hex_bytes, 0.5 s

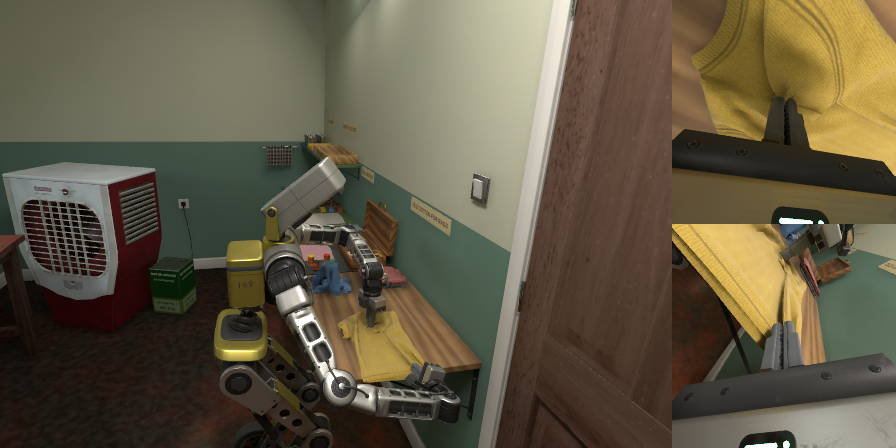R 264 797 1050, -20 17 96, 28 -93 23, 2. L 146 799 1305, 0 100 0, 50 0 -87, 3. Base. Camera 1570, 1 31 95, 100 -3 0

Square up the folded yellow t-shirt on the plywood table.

80E8187E1800800800E158057FC802800800800C7A800800800
